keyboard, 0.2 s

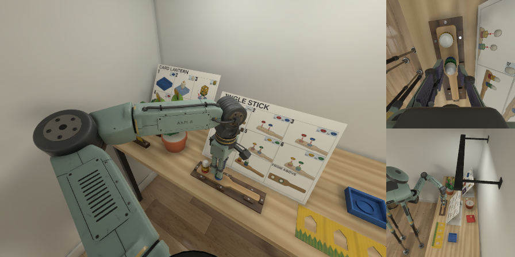R 100 468 353, 0 100 0, 65 0 76, 32. Base. Camera 546, 0 62 78, 100 0 0

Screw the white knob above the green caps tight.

> q7 x17
